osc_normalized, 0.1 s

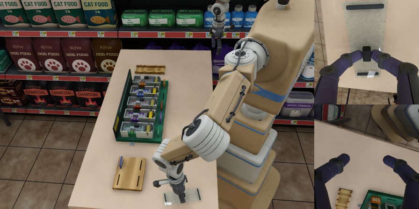R 325 -188 177, 0 0 -100, -70 71 0, 54, tips 0 -36 146, 0 35 146. L 66 548 25, -12 -11 -99, 70 -72 0, 11, tips 0 14 146, 0 -13 147. Base. Camera -189 956 1051, 44 -53 -72, -80 -59 -6

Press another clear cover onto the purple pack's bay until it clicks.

[0.000, 0.000, 0.000, 0.000, 0.000, 0.000, 0.14, 0.000, 0.000, 0.000, 0.000, 0.000, 0.000, 0.000, 0.000, 0.000, 0.000, 0.000, 0.000, 1.00, 0.000, -0.059, -0.032, 0.000, 0.083, -0.055, 0.000, 0.000, 0.000]
